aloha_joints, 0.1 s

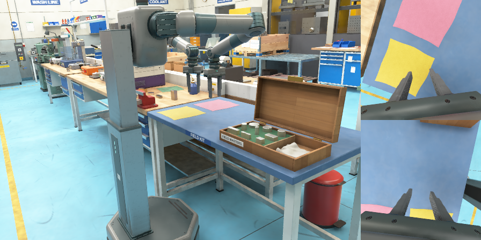R joints 89 22 -118 119 75 -66 10, 459 -67 158, -1 0 -100, -100 0 1, 55. L joints 80 36 -108 126 -111 76 -52, 439 143 157, 0 -1 -100, 56 -83 0, 55. Torso joints 918. Base. Camera -609 -1531 566, 46 83 -30, 86 -50 -5
[1.402, 0.630, -1.892, 2.205, -1.943, 1.319, -0.902, 0.43, 1.560, 0.383, -2.058, 2.073, 1.311, -1.150, 0.179, 0.43, 0.918, 0.000, 0.000, 0.000]

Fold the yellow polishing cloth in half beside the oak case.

[1.403, 0.626, -1.892, 2.203, -1.941, 1.321, -0.901, 0.43, 1.559, 0.387, -2.059, 2.074, 1.310, -1.148, 0.177, 0.43, 0.918, -0.001, 0.002, 0.016]
